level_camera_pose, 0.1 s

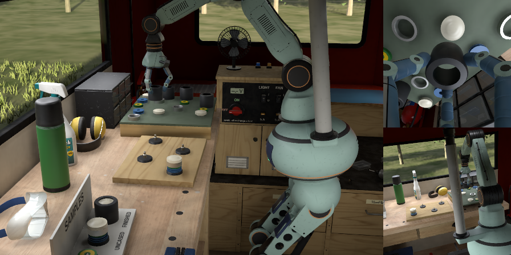R -142 457 1775, 0 100 1, -100 0 -8, 52, tips 0 -34 146, 29 17 146, -30 17 146. Base. Camera 609, 0 33 94, 100 0 0
R464614694500600501400500492052t500500500i500500500m500500500 B500500500

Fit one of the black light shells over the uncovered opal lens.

R465613688500600501403501476037t500511497i487492495m514491495
